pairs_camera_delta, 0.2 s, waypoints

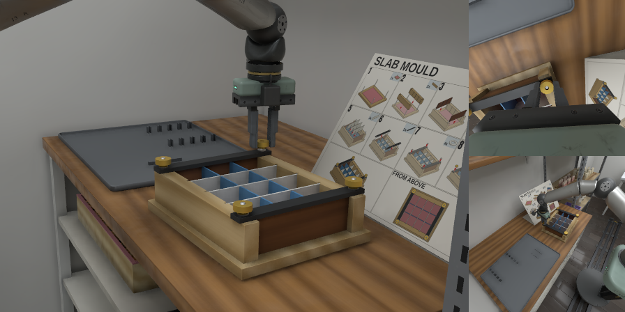R 54 -29 1125, -2 96 28, 95 -7 29, 25. Base. Camera 400, 2 -96 -29

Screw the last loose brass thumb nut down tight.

position x=+1 y=+0 z=+1 rotation rx=-0.2 ry=+26.3 rz=+7.4 grip=-25 | base forward=+0 left=+0 turn_left=+0.0
